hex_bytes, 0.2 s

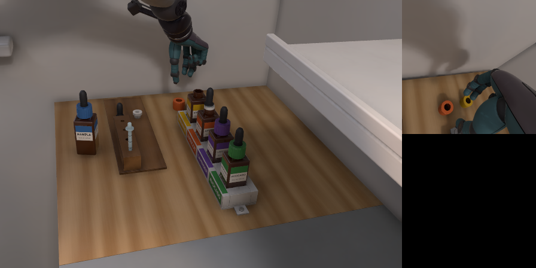R -20 428 956, -3 100 1, 45 1 89, 42, tips 15 18 124, 23 75 126, 6 75 126, -10 40 66, -21 39 59. Base. Camera 534, 4 53 85, 100 -7 0

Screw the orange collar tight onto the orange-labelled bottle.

83C8399737FF7EC80C90E800800800800800800800800800800800800800800800800800800
